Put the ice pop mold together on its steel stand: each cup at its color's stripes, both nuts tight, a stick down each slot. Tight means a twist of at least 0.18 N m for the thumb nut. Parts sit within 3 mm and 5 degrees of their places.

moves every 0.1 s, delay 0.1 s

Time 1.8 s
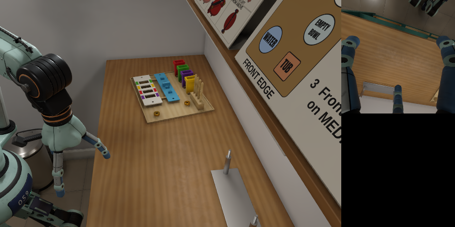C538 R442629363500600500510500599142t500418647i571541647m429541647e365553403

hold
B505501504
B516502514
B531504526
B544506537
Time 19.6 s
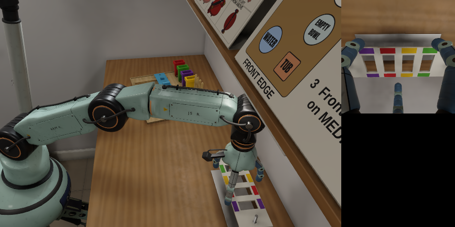C538 R546658373501600501540499592121t500432647i560534647m440534647e460599394

R461494495t500506499i490494500m510494500
R453495494i490494500m510494500
R448497494t500505500i490494500m510494500
R449498494t500507500i490494500m510494500
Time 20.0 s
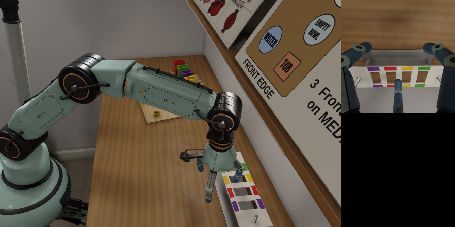C538 R528656371502600501540498592097t500440646i547527647m453527647e443579397

R453499494t500508500i489494500m510494500
R462500495t500509500i489494500m510494500
R471500496t500508500i489494500m510494500
R484500498t500510500i489494500m511494500
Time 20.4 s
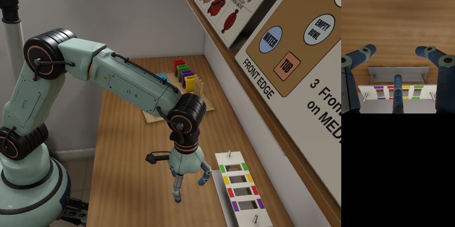C538 R511656369502600501540498592075t500448647i537521647m463521647e432570400

Rt500512500i489494500m511494500
R500501500t500512500i489494500m511494500
Rt500512500i491495500m510494500
Rt500512500i495497500m505497500
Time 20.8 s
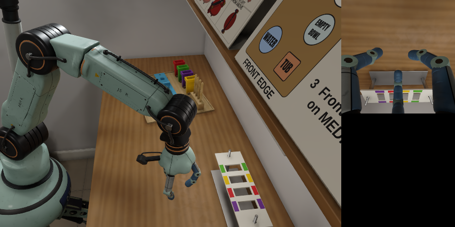C538 R507656368501600501540499592044t500463647i523513647m476514647e429568400

Rt500512500i497498500m504498500 B500501500
Rt500501499i497498499m503498499 B502505500
Rt500503498i493496497m508496497 B505512500
Rt500503500i499500500m501500500 B507520499
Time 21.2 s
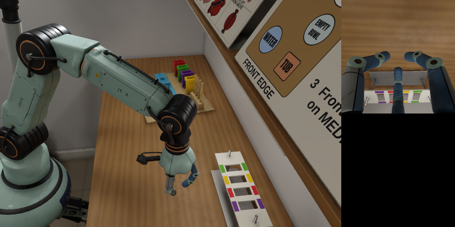C538 R507656369501600501540498592030t500474647i519511647m481511647e430569401

Rt500506499i496498498m504498498 B509526499
Rt500508498i493496497m507496497 B511530499
Rt500500501i502501501m497501501 B512532500
Rt500499501i501501501m498501501 B511531500
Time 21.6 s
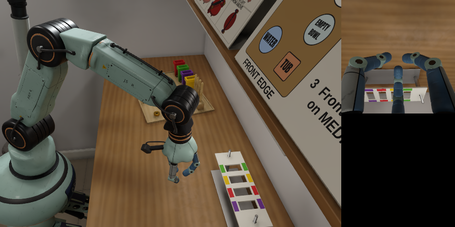C538 R510656382501600501540498591016t500480645i512507644m488507644e433569416

Rt500498502i506503503m494503503 B510528499
Rt500501500i504502501 B509524499
Rt500501500 B507518500
Rt500501500 B504510500
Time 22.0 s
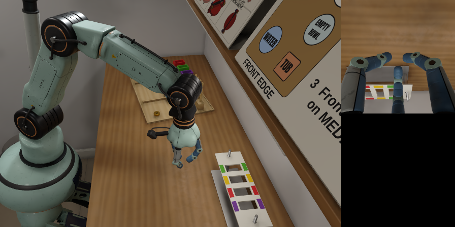C538 R512656393501600501540499591024t500478646i517510646m483510646e435569425

hold
hold
hold
hold
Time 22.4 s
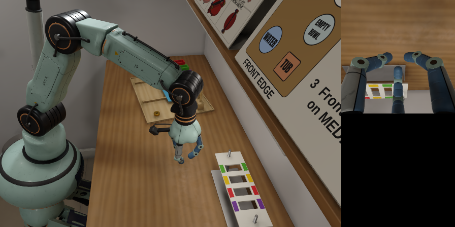C538 R513656395501600501540499591025t500479646i518511646m483510647e436569428

hold
hold
R500500513
R500500528
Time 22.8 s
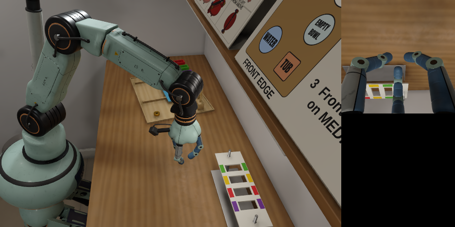C538 R513656395501600501540499591025t500479646i518511646m483510647e436569427

R500499543500499499500
R501499553
R501499560501498499500
R500499565501497498500
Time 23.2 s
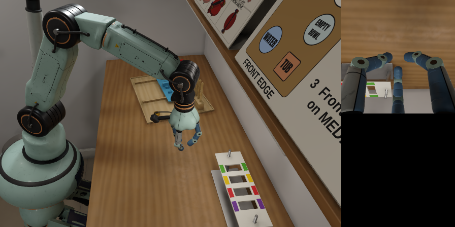C538 R513656416502600501539498592025t500479646i518511646m482510647e431566435

R500499566501497497500
R500500565501497498500
R501500565502497498500
R501500566502497497500
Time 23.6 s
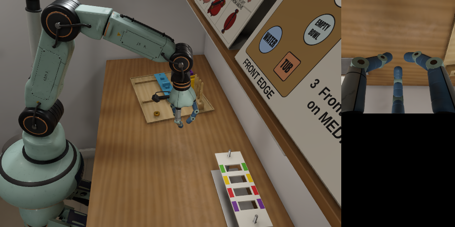C538 R514656445506600501535497594025t500479646i518511646m482510647e428564442

R501499566501497497500
R501499566501497497500
R501500566502497498500
R501500565502497498500
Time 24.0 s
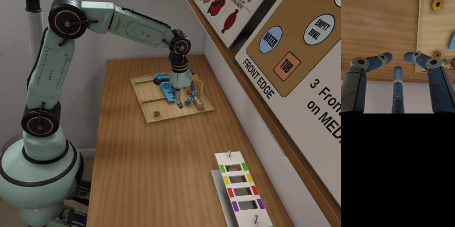C538 R514655474510599502531495595025t500479646i518511646m482510647e430566449

R501500566501497497500
R501500566501497497500
R501500565501497497500
R501500565501497498500
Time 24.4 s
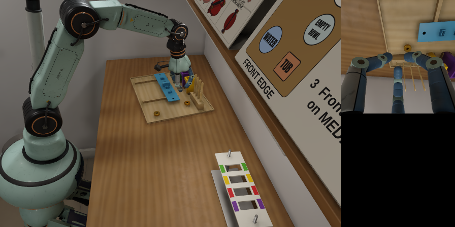C538 R515655503514599503526493596025t500479646i518511646m482510647e436571460

R501500566501497498500
R501501564501497498500
R500503559502498498500
R500506550501499498500
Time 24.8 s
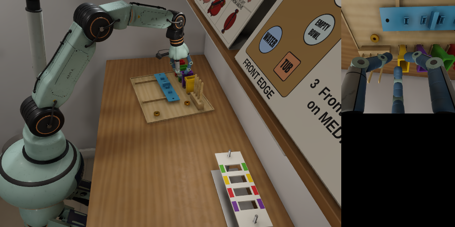C538 R516655528516599504522493597025t500479646i518511646m482510647e440578471

R501510533501499499500
R501514518
R500509507
R500503502
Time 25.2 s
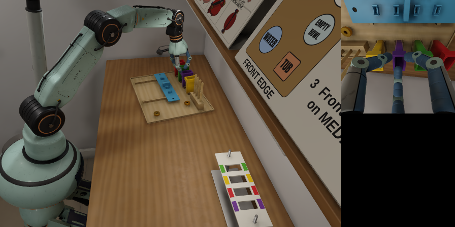C538 R516660544517598505521491597025t500479646i518511646m482510647e444587481

hold
hold
hold
hold
R500506498
